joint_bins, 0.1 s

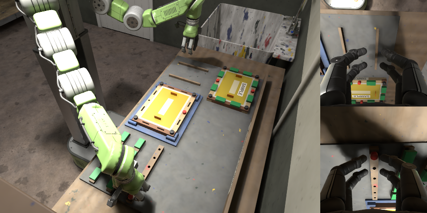R joints 31 39 17 38 146 121 -72, 572 -462 55, 0 14 -99, -100 0 0, 27, tips 18 -22 146, 18 22 146, -18 22 146, -18 -21 146. L joints 17 -18 70 64 113 156 5, 460 313 131, 0 1 -100, 0 100 1, 30, tips 18 23 146, 18 -23 146, -18 -23 147, -18 23 147. Torso joints 730. Base. Camera 800 -720 813, -31 62 -72, 89 45 0

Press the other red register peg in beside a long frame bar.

128 128 128 128 128 128 128 36 128 128 128 128 128 128 128 128 128 128 128 128 128 128 128 128 128 128 128 61 128 128 128 128 128 128 128 128 128 128 128 128 128 128 128 128
